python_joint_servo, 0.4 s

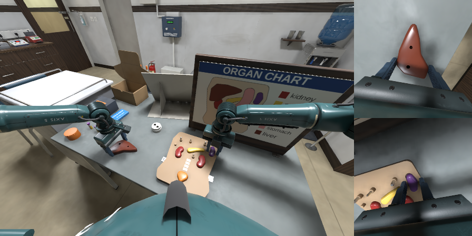R joints 88 43 -105 110 -94 75 94, 407 -161 34, -4 2 -100, -45 -89 0, 33. L joints 97 55 -118 105 -93 67 -63, 440 277 21, 1 0 -100, -93 38 -1, 81. Torso joints 379. Base. Head 0 42. Camera 113 0 494, 74 0 -67, 0 -100 0
right.servo_j([1.541, 0.750, -1.837, 1.920, -1.644, 1.306, 1.641])
right.gripper.move(0.033)
left.servo_j([1.685, 0.961, -2.061, 1.828, -1.618, 1.164, -1.094])
left.gripper.move(0.081)
torso.move(0.379)
base.move(0.000, 0.000, 0.000)
head.move(-0.001, 0.733)

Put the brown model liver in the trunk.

right.servo_j([1.580, 0.760, -1.808, 1.944, -1.603, 1.349, 1.646])
left.servo_j([1.748, 0.983, -2.023, 1.852, -1.561, 1.251, -1.110])
left.gripper.move(0.075)
